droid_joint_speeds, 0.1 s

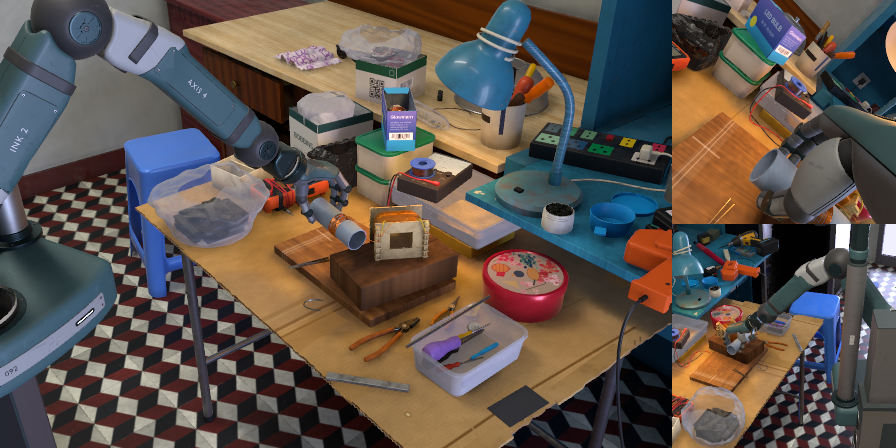R joints -66 33 107 -6 2, 294 573 796, 4 16 -99, 42 89 16, 38, tips 15 21 124, 21 73 125, 4 73 125. Torso joints 479. Camera 887 -460 1474, -41 75 -51, 88 48 -1

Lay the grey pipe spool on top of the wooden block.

[0.24, 0.04, 0.07, -0.21, -0.13, 0.76, 0.000, 0.000, 0.000, 0.000, 0.000, 0.000, 0.000, 0.000, 0.000, 0.000]
